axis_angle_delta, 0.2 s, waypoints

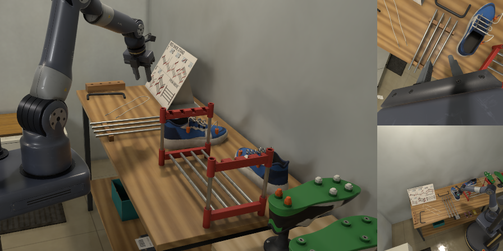R 540 239 275, 33 18 -93, 51 -86 1, 42. Base. Camera -287 -1146 765, 56 73 -39, 80 -59 5

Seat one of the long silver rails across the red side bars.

position: -0.1 -0.1 0.1; rotation: 0.11 0.66 0.75 0.7
base: 0.3 1.2 0.0
